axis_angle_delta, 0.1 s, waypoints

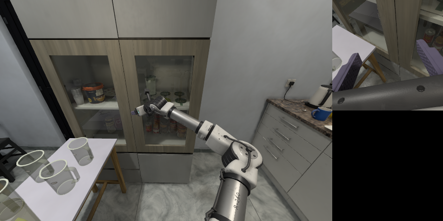R 843 335 1126, 52 71 -48, 83 -56 7, 88. Base. Head 14 29. Camera 258 22 1473, 85 22 -48, 25 -97 0

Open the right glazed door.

position: 2.7 3.1 1.2; rotation: -0.08 0.19 -0.98 14.1
base: -0.1 0.0 0.0
head: 0.9 0.4
